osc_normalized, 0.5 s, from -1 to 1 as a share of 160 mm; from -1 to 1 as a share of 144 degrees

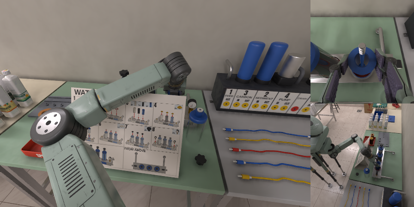R 818 -96 175, 64 -10 -76, -15 -99 0, 54. Base. Camera 243 -1 543, 79 -1 -61, -1 -100 0

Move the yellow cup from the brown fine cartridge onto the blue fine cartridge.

[0.000, 0.000, -0.003, 0.000, -0.002, 0.000, -0.14, 0.000, 0.000, 0.000]
